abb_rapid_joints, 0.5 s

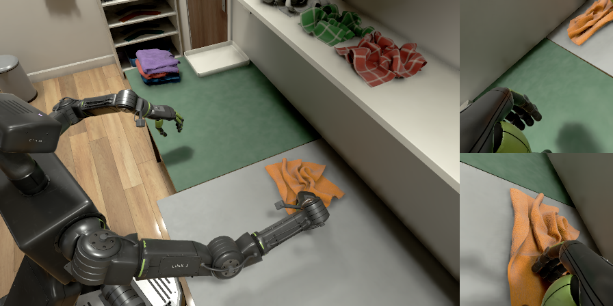R joints 58 32 -14 40 59 -75 -54, 639 -399 823, 1 1 -100, 81 58 1, 48, tips 15 16 124, 21 78 125, 4 79 125, -12 78 122, -27 81 109. L joints 57 48 -49 120 50 -77 37, 497 150 939, 12 -6 -99, -92 37 -13, 43, tips 15 -18 124, 21 -75 125, 4 -76 125, -13 -76 122, -28 -78 109. Torso joints 365. Base. Camera 67 -625 1803, 45 47 -76, 72 -69 0
T_ROB_R: MoveAbsJ [58.0,32.0,-13.9,39.8,59.0,-74.7,-53.7], vmax, fine, tool0;
T_ROB_R: g_MoveTo 47.7;
T_ROB_R: Set_thumb [14.8,15.5,124.2];
T_ROB_R: Set_index [21.3,77.8,125.0];
T_ROB_R: Set_middle [4.0,78.6,125.1];
T_ROB_R: Set_ring [-12.2,78.4,121.7];
T_ROB_R: Set_little [-27.3,80.9,109.4];
T_ROB_L: MoveAbsJ [56.7,47.7,-49.4,119.7,50.2,-76.8,37.1], vmax, fine, tool0;
T_ROB_L: g_MoveTo 42.5;
T_ROB_L: Set_thumb [15.1,-17.8,124.3];
T_ROB_L: Set_index [20.8,-75.1,125.2];
T_ROB_L: Set_middle [3.9,-75.6,124.9];
T_ROB_L: Set_ring [-12.9,-76.3,121.7];
T_ROB_L: Set_little [-27.7,-78.2,109.1];
Set_torso [365.1];
Set_base [0.0,0.0,0.0];

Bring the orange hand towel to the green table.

T_ROB_R: MoveAbsJ [57.8,31.4,-13.8,38.1,59.0,-73.4,-55.1], vmax, fine, tool0;
T_ROB_R: g_MoveTo 47.9;
T_ROB_R: Set_thumb [14.9,14.9,124.2];
T_ROB_R: Set_index [20.3,78.8,126.0];
T_ROB_R: Set_ring [-12.2,78.6,121.7];
T_ROB_R: Set_little [-27.3,81.1,109.4];
T_ROB_L: MoveAbsJ [56.7,47.6,-49.5,119.5,50.2,-76.8,37.0], vmax, fine, tool0;
T_ROB_L: g_MoveTo 42.4;
T_ROB_L: Set_thumb [15.0,-17.1,124.4];
T_ROB_L: Set_index [20.9,-75.6,125.2];
T_ROB_L: Set_middle [3.9,-75.5,124.9];
T_ROB_L: Set_ring [-12.8,-75.5,121.9];
T_ROB_L: Set_little [-27.5,-77.8,109.3];
Set_base [-0.1,0.0,0.0];
